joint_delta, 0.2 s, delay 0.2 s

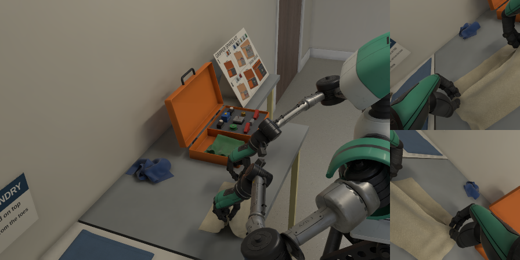R joints 72 48 -84 118 38 -67 63, 480 -85 867, -1 0 -100, 97 24 -1, 0, tips 16 42 122, 23 57 125, 6 56 124, -10 43 56, -22 42 51. L joints 69 54 -84 128 32 -81 82, 438 128 866, -2 0 -100, -100 -9 2, 0, tips 16 -43 122, 23 -56 125, 6 -55 124, -10 -43 56, -22 -42 51. Torso joints 259. Base. Camera 19 1115 1838, 40 -76 -51, -90 -43 -6

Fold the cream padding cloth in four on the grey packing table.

R539504521539535426544500t500511496i498492497m500493497r499500501l500500500 L556511525497582517422500t501490496i499508497m500505498r500500500l501501500 B500500500
